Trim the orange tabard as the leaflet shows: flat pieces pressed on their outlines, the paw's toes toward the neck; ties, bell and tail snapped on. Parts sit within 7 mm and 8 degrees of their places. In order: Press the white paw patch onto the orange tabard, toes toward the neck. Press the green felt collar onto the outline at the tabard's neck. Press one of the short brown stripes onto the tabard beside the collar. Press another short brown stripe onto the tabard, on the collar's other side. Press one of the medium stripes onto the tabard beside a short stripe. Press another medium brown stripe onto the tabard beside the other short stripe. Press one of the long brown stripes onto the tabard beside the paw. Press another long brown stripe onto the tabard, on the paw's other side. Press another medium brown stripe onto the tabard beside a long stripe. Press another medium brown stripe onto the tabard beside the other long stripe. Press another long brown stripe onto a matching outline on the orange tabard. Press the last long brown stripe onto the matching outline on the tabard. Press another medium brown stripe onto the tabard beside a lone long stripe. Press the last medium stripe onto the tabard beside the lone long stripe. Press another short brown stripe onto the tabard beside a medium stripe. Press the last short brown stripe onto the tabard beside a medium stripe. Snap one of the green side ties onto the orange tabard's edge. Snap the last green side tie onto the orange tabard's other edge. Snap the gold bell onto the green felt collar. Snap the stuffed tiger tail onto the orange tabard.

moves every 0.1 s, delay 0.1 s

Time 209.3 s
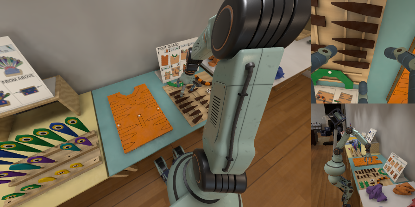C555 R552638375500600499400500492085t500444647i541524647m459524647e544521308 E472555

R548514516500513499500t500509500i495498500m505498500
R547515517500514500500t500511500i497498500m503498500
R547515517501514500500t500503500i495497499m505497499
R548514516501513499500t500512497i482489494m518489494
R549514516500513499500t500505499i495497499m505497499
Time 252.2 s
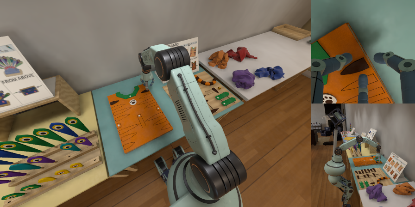C555 R486658405500600500587500450045t500469646i526515647m474515647e514557333 E472555

R553496496500476500500
R554499496500474499500
R554500496500473499500
R554500496500473499500
R555500496500473500500
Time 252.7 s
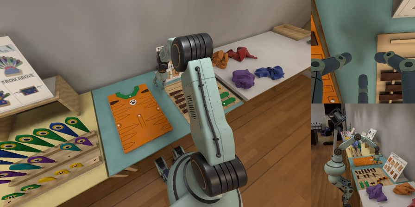C555 R515657403500600500600500494046t500469646i527516647m473515647e527546331 E472555

R553500497500473500500
R553500497500473499500
R555500496500473499500
R554500496500473499500
R555500496500473499500
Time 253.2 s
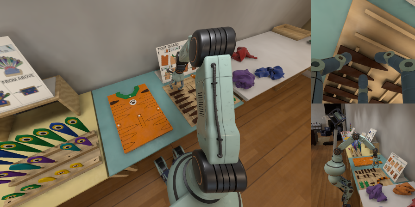C555 R544656401499600500590500543046t500469646i527516647m473515647e540542330 E472555

R553501496500473499500
R552504496500474499500
R549506497500475499500
R538509498500481500500
R525510498500488500500
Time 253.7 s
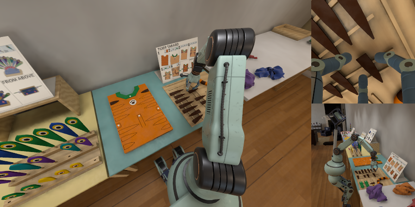C555 R572658399500600500560500580046t500469646i527516647m473515647e553542331 E472555

R513506499500494499500
R503502500500498499500
R500500500
hold
R500502500
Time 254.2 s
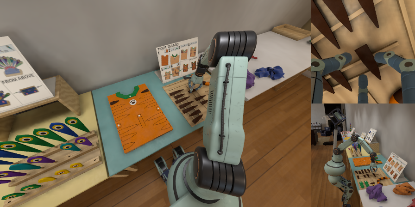C555 R577660398500600500553500585046t500469646i527516647m473515647e557544332 E472555

R500510499
R500517498
R500518499500499500500
R500514500
R500510500
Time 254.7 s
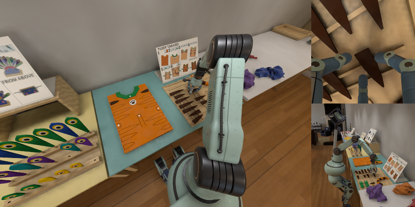C555 R577667398500600500553500585046t500469646i527516647m473515647e557547334 E472555

R500506500
R499503500
hold
R500500500
Rt500504500i496498500m505497500
hold
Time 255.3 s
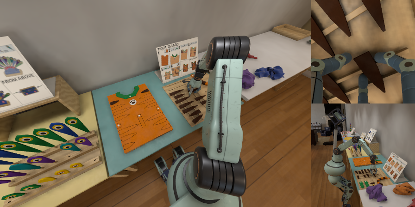C555 R577669398500600500553500585046t500469646i527516647m473515647e557549335 E472555

Rt500504500i496498500m505497500
Rt500500501i499500500m501499500
Rt500503499i495497498m505498498
hold
Rt500505498i494497498m506497498
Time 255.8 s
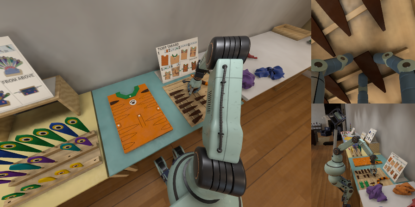C555 R577669398500600500553500585039t500472647i525514647m477513647e557549335 E472555

Rt500504499
hold
hold
R499490500
R496479499
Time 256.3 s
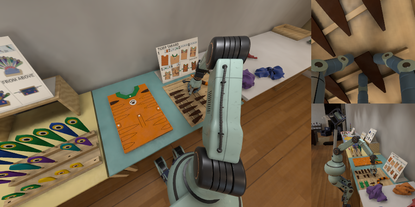C555 R577669398500600500553500585038t500473646i524514647m478513647e557549335 E472555

R482472494
R467472490i495496499m505499499
R456480488
R449491486
R446498485
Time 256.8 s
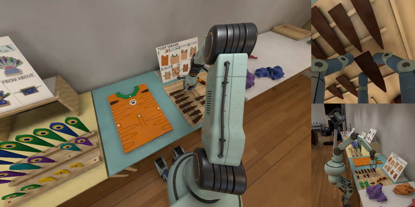C555 R561657394500600500553500585038t500473646i525514647m478513647e550539328 E472555

R447500485
R446500484500501501500
R447500485
R446500485
R447500485
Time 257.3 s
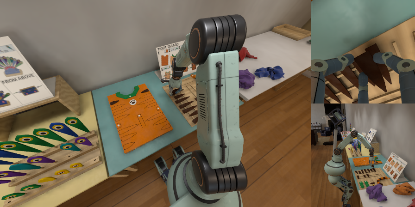C555 R532657385500600501554499584038t500473646i525514647m478513647e537533322 E472555

R447500484
R447500485
R447500485
R446500485
R447500485
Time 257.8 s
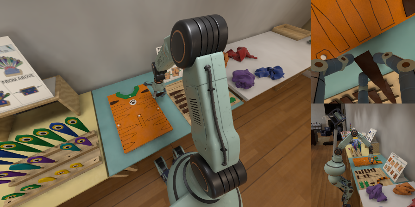C555 R503657377500600501554499584038t500473646i525514647m478513647e524532318 E472555

R446500485
R446500485
R445500485
R446500485499501501500i494496498m503499499
R446500484
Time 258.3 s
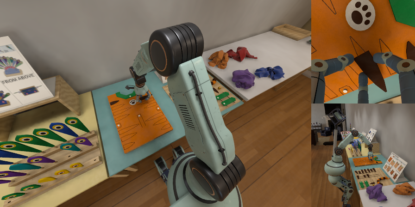C555 R473656368500600501554499584038t500473646i525514647m478513647e512535314 E472555

R448500485
R447500485
R446500485
R446501485
R448503485
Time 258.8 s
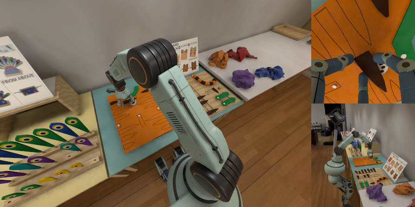C555 R441657359500600500554500584038t500473646i525514647m478513647e495545311 E472555

R452506486
R463510489
R474511493
R488507497
hold
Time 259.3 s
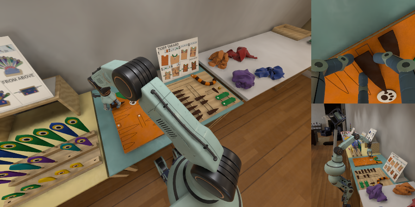C555 R424661354500600500554500584038t500473646i525514647m478513647e486554309 E472555

R500500500
hold
R500501500
R501505500500501500500
R501509501500502500500
R500510501
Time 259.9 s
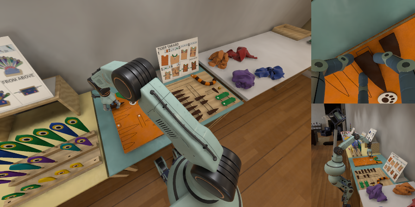C555 R424662354500600500555500584038t500473646i525514647m478513647e485555309 E472555

R499508500t500502499i495497498m502499499
R500504500t500501500i498499500m501500500
R500501500t500499500i501501500m499501500
Rt500497500i503502500m497502500
Rt500496500i504502500m497502500
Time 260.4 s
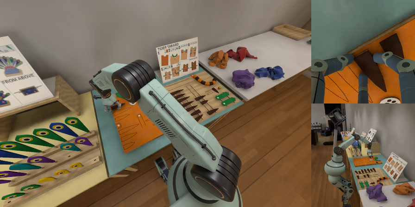C555 R424665354500600500556500583039t500473647i525514647m477513647e484557310 E472555

hold
Rt500499500i502501500m498501500
hold
R500500500
R500495500
R501491501
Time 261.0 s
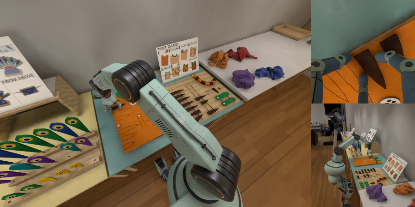C555 R424665354500600500556500583046t500469647i529516647m474515647e484557310 E472555

R503493509i499500500m499501500
R505497517
R505501518i498499500m499500500
R504504515
R502507509
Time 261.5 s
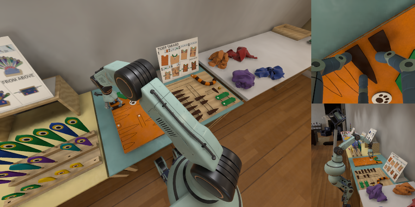C555 R426663360500600500556500583047t500469647i528516647m473516647e486558313 E472555

R500509502
R500506500
R500506499
Ri500501500
hold
